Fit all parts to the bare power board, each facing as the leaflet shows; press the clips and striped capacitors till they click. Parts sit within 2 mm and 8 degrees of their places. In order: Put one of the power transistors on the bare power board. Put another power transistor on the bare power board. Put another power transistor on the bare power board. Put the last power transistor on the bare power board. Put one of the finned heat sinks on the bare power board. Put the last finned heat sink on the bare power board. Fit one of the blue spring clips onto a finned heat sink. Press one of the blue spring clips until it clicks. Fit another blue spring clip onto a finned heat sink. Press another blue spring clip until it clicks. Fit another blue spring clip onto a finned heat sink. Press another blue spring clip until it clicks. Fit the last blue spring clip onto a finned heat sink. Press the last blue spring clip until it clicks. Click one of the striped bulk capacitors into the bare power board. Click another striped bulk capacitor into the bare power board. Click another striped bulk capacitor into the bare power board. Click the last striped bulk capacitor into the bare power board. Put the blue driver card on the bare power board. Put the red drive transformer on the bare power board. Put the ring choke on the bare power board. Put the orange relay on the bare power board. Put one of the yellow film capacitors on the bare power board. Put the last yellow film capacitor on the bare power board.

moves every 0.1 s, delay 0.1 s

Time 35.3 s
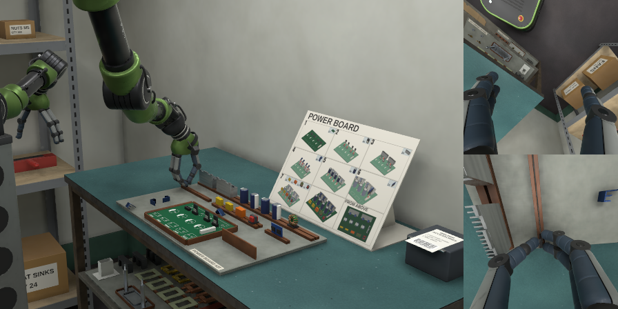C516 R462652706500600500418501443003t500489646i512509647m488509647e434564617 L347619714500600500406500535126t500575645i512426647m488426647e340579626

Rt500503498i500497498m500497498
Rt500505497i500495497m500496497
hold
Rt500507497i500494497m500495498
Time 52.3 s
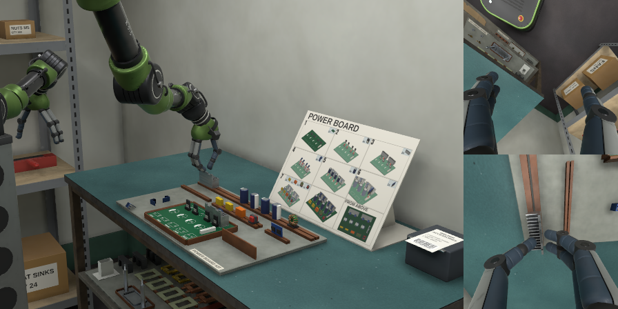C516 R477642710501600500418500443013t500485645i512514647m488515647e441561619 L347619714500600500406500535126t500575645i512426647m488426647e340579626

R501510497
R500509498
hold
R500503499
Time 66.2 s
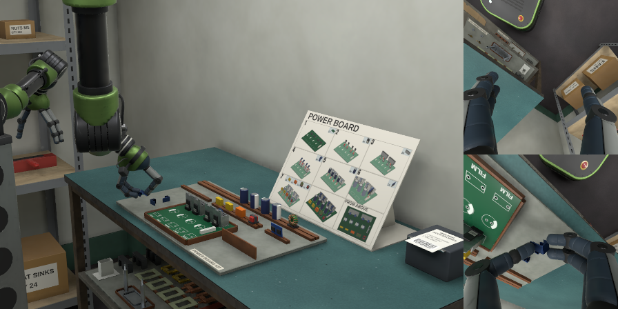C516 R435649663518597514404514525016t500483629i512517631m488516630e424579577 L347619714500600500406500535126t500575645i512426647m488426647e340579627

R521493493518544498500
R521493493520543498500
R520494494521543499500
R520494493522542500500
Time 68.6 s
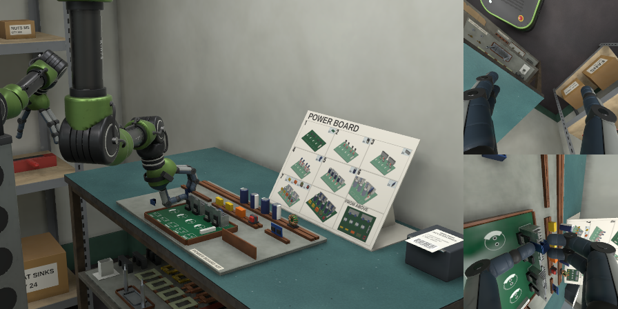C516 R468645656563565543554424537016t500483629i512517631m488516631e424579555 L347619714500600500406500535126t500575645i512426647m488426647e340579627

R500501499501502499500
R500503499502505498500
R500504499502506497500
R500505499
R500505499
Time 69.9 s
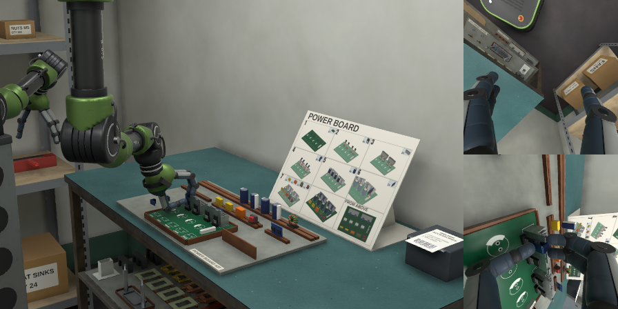C516 R468648655567563540554422533016t500483629i512517631m488516631e425579556 L347619714500600500406500535126t500575645i512426647m488426647e340579627

R501498499t500501500i500499500m500499500
Rt500499500i500501500m500501500
Rt500498500i500502500m500502500
Rt500498500i500503500m500503500
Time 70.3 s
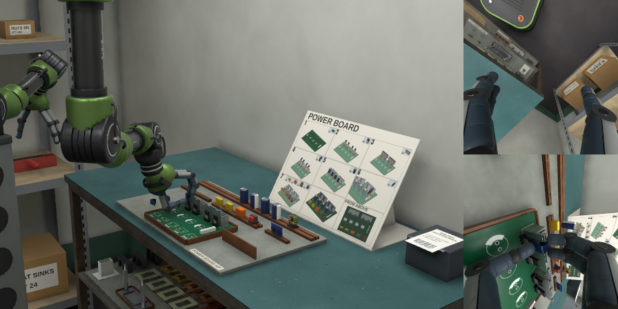C516 R468648655567563540554422533017t500483629i512517631m488517631e425579556 L347619714500600500406500535126t500575645i512426647m488426647e340579627

Rt500498500i500502500
Ri500501500
hold
hold
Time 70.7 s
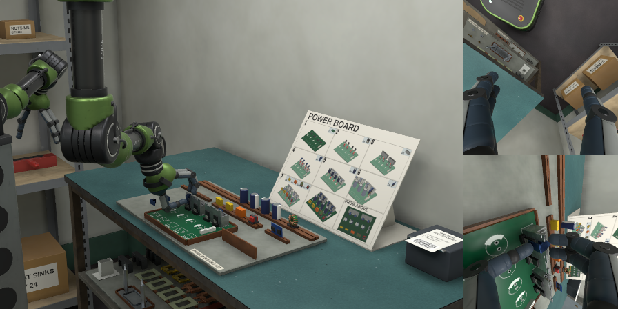C516 R468648655567563540554422533022t500480629i512520631m488519631e425579556 L347619714500600500406500535126t500575645i512426647m488426647e340579627

R496497498500498500500
R493494496499496501500
R492493495498492503500
R492494496497488504500
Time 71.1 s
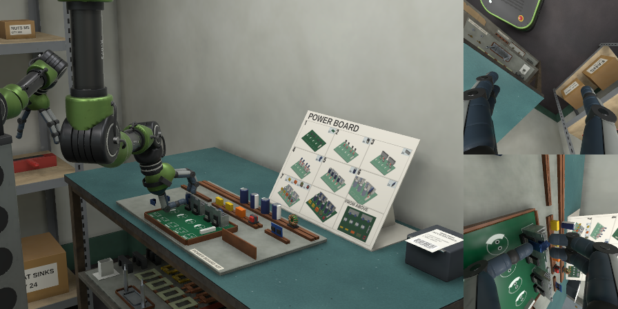C516 R468647655566563541553422534022t500480629i512520631m488519631e425579555 L347619714500600500406500535126t500575645i512426647m488426647e340579627

R493496497497485505500
R493499499496485505500
R494500500497487505500
R494501501497490504500
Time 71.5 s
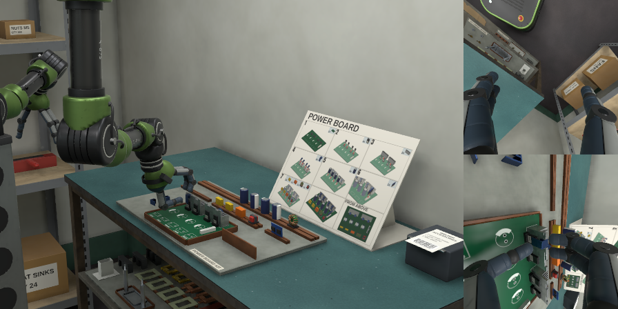C516 R465646654557568547552426544022t500480629i512520631m488519631e424579553 L347619714500600500406500535126t500575645i512426647m488426647e340579627

hold
R497500501
R499500500500499500500
hold
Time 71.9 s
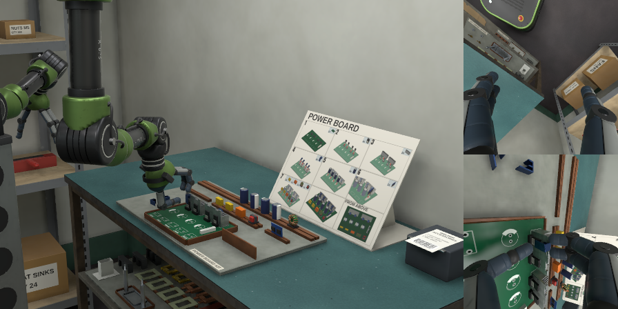C516 R464646655550571550550429550022t500480629i512520631m488519631e424579554 L347619714500600500406500535126t500575645i512426647m488426647e340579627

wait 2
R499500499
R499502499
R499504499
R500506499
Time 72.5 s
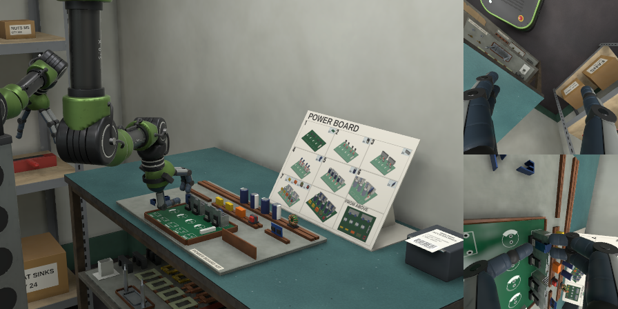C516 R463647655550571550550429550022t500480629i512520631m488519631e424579554 L347619714500600500406500535126t500575645i512426647m488426647e340579627

R500507499
R500507499500499500500
R500507499m500499500
R500508499
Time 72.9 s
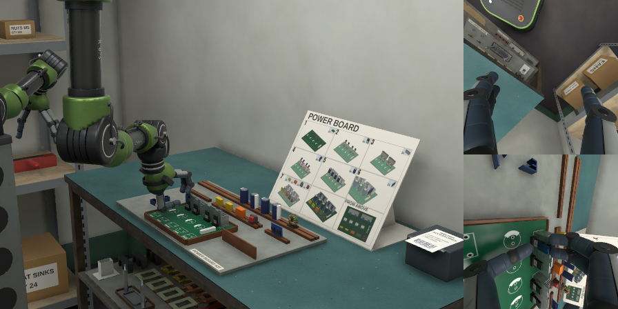C516 R463648655550570551549429550023t500480629i512520631m488521630e424579554 L347619714500600500406500535126t500575645i512426647m488426647e340579627

R500509499
R500511499m500496501
R500511499
Rm500494502
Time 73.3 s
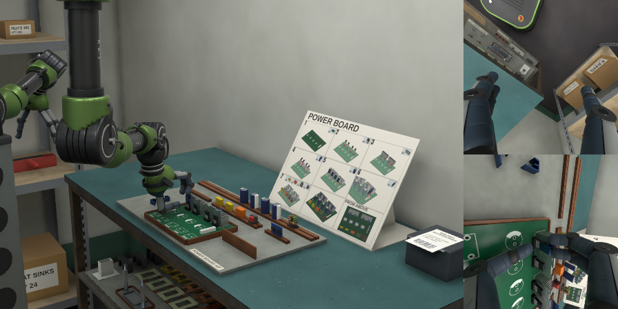C516 R463650655550570551549428550024t500480629i512520631m488524629e424579554 L346619714500600500406500535126t500575645i512426647m488426647e340579627

Rm500492502
R501508500m500490503
Rm500489503
Rm500488503
Rm500487502
R501505500m500487502
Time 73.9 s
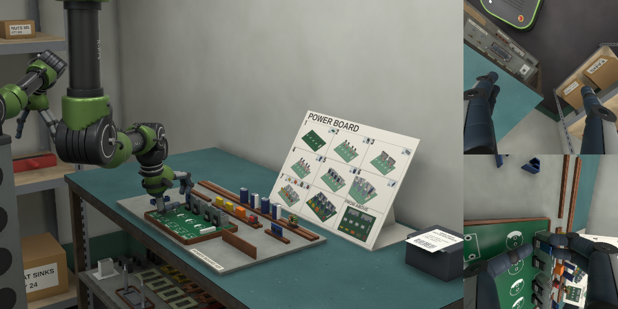C516 R463649655551569551548428549024t500480629i512520631m488524630e424579554 L346619714500600500406500535126t500575645i512426647m488426647e340579627

R500498499m500486502
R499492499499501503500t500502499i500498499m500496500
R499487499499503505500t500501500i500499500m500495499
R498485503500507510500t500500501
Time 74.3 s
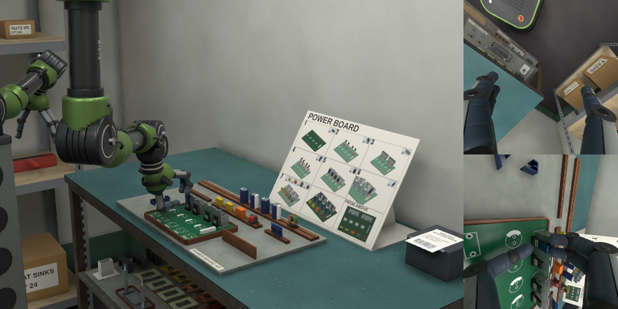C516 R463648655550570551549429550021t500481629i512519631m488519632e424579553 L346619714500600500406500535126t500575645i512426647m488426647e340579627

R495484510500512515500t500499500m500499499
R491489517501518520500t500499500m500501500
R489495523500523525500m500501500
R488500526499527528500
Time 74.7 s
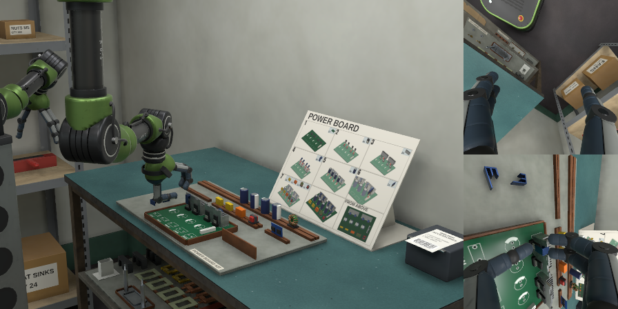C516 R461644658545578544566438542021t500480629i512519631m488518631e424579557 L347618714500600500406500535126t500575645i512426647m488426647e340579627

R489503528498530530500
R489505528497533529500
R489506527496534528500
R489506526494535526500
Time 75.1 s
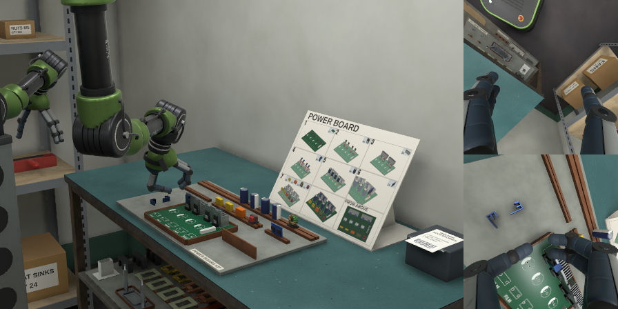C516 R457646667531590530592464516021t500480629i512519631m488518631e428579570 L347619715500600500406500535126t500575645i512426647m488426647e340579627

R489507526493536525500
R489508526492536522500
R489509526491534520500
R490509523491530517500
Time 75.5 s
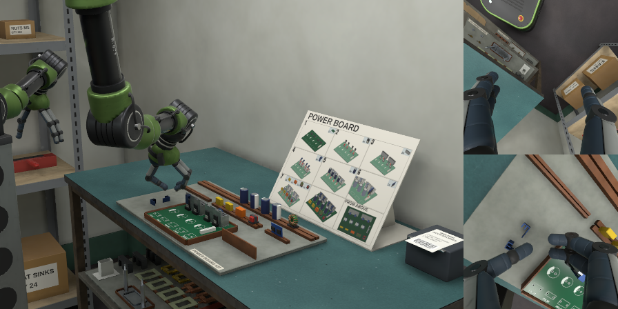C516 R454649675514598513597488480021t500480629i512519631m488518631e433578582 L347619714500600500406500535126t500575645i512426647m488426647e340579627

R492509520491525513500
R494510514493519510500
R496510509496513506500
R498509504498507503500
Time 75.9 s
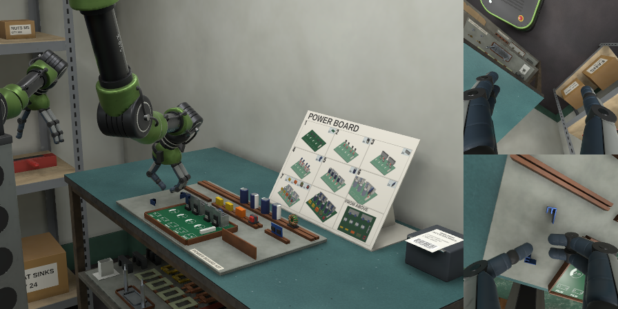C516 R451652681502600501589499455021t500480629i512519631m488518631e437575593 L347619715500600500406500535126t500575645i512426647m488426647e340579627

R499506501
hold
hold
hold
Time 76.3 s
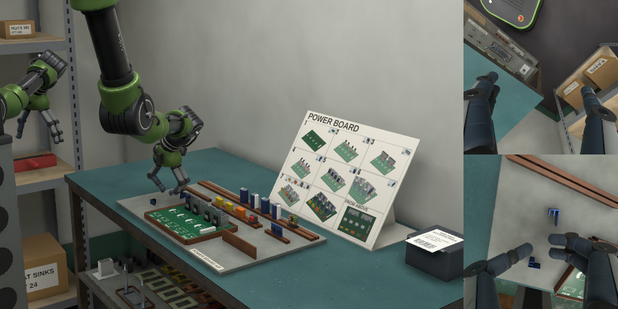C516 R450654682500600500587500451021t500480629i512519631m488518631e437574595 L347619714500600500406500535126t500575645i512426647m488426647e340579626

R505498503501497499500
R511496507503494498500
R518493513505489496500
R523492516506485494500
R524493518506484494500
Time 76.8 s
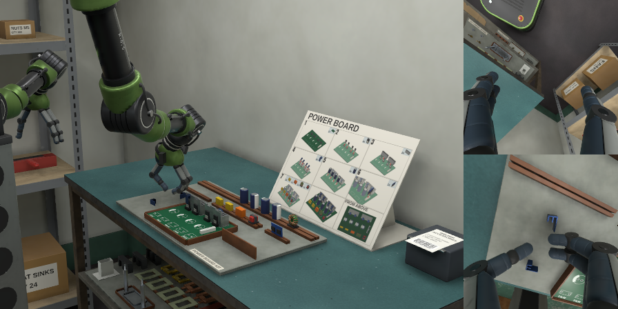C516 R453653684502600502590499456021t500480629i512519631m488518631e438573597 L347619714500600500406500535126t500575645i512426647m488426647e340579626

R522497515505485494500
R515502511504489496500
R509507505
R504506502501497498500
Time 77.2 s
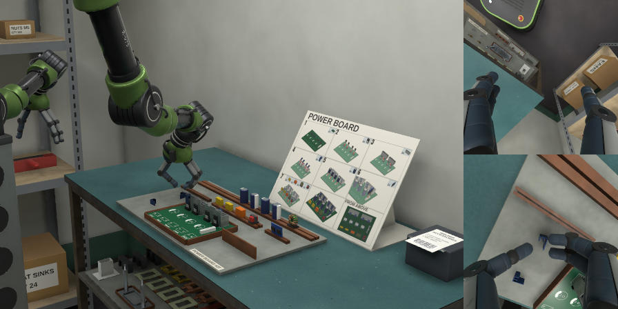C516 R460652689507599509596496471021t500480629i512519631m488518631e442570602 L347619715500600500406500535126t500575645i512426647m488426647e340579626

hold
hold
hold
R500505499
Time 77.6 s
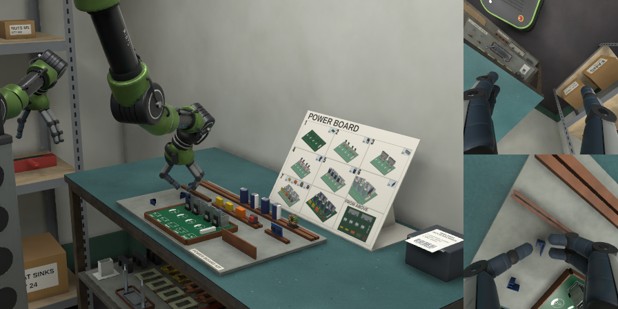C516 R461654690509599510596494473021t500480629i512519631m488518631e442570604 L347619714500600500406500535126t500575645i512426647m488426647e340579626

R500511499
R500514499
R500513500
R500509499
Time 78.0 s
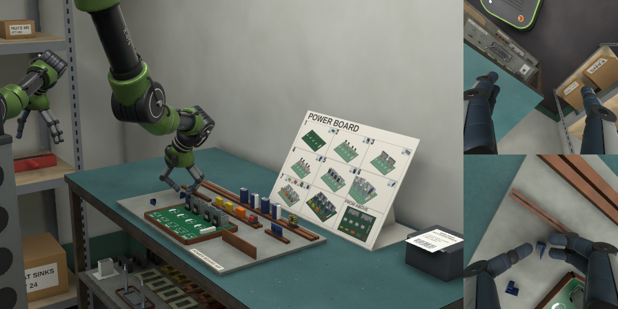C516 R461656690509599510596494474021t500480629i512519631m488518631e443569605 L347619714500600500406500535126t500575645i512426647m488426647e340579626

hold
hold
Rt500504500i500495500m500496500
Rt500505500m500495500
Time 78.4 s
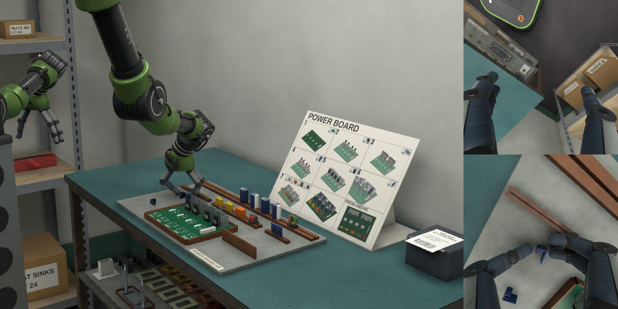C516 R461659690509599510596494473021t500480629i512519631m488518631e443568606 L347619714500600500406500535126t500575645i512426647m488426647e340579626

Rt500505500i500495500m500495500
Rt500505500i500495500m500495500
Rt500505500i500495500m500495500
Rt500500501i500495500m500499500
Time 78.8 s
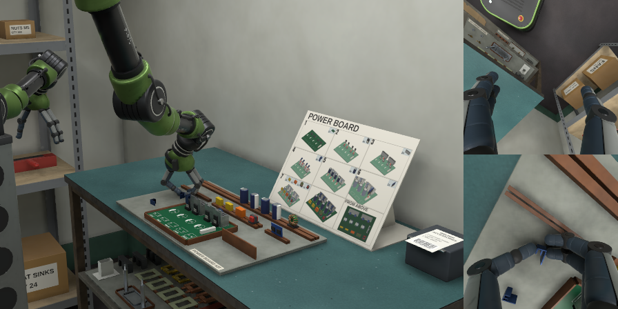C516 R461659690509599510596494473011t500485629i512513631m488513631e443568606 L347619714500600500406500535126t500575645i512426647m488426647e340579626

Rt500499500i500494500
Ri500494499m500500499
Rt500502499i500500499m500498499
Rt500505498i500500499m500497499
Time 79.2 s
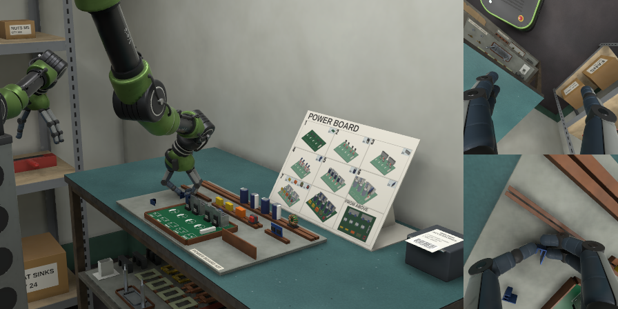C516 R461659690509599510596494473007t500486630i512507631m488513631e443568606 L347619714500600500406500535126t500575645i512426647m488426647e340579626

hold
hold
Rt500502499m500496498
R500496499
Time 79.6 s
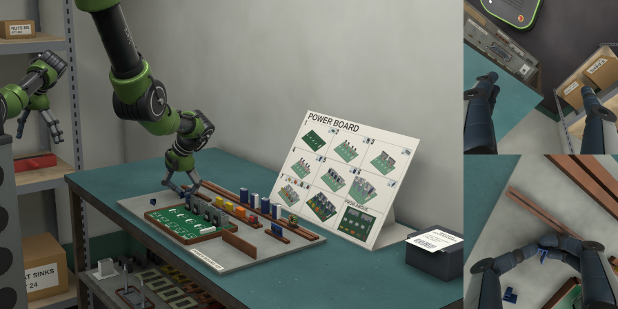C516 R461659690509599510596494473005t500488629i512507630m488513631e443568606 L347619714500600500406500535126t500575645i512426647m488426647e340579626

R499491499502499500500
R496485498505497499500
R490482495511495498500
R482483491518491496500
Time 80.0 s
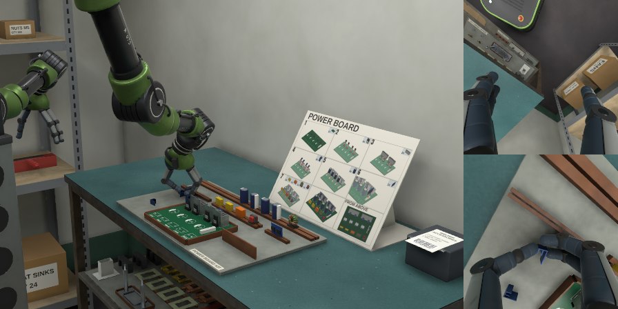C516 R461657690509599512596494474005t500488629i512507630m488513631e443569604 L347619715500600500406500535126t500575645i512426647m488426647e340579626

R473485486526488493500
R466488484532486491500
R461491482536485488500
R460494482538485486500
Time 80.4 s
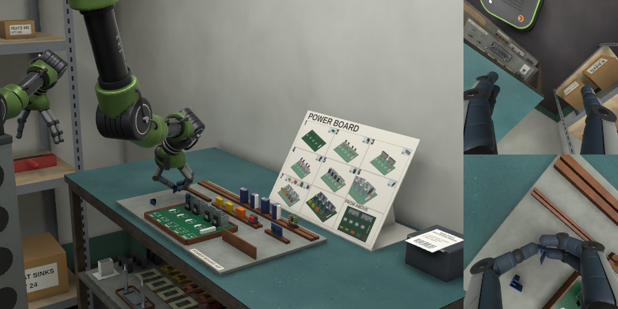C516 R454652688512593535598494484005t500488629i512507630m488513631e435576587 L347619714500600500406500535126t500575645i512426647m488426647e340579626

R460496482539485484500
R460498483539486483500
R461499483538488482500
R462500483535490482500
